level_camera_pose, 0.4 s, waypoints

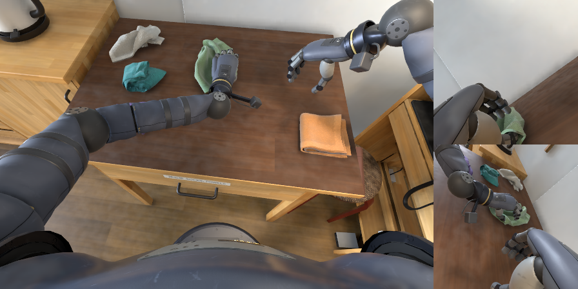R 229 414 403, 0 100 0, -77 0 64, 50, tips 15 14 124, 21 79 125, 4 79 125, -12 80 122, -27 82 110. L 52 511 561, 12 71 70, -12 71 -70, 30, tips 15 -25 124, 21 -69 125, 4 -69 125, -12 -70 122, -28 -71 109. Base. Head 0 62. Camera 1347, 0 88 47, 100 0 0
R557604351500600500423500564050t500500500i500500500m500500500r500500500l500500500 L513628390512571570488571430030t500500500i500500500m500500500r500500500l500500500 B500500500 E500500

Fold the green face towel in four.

L513628390512571570488571430015t500493500i500509500m500507500r500509500l500509500
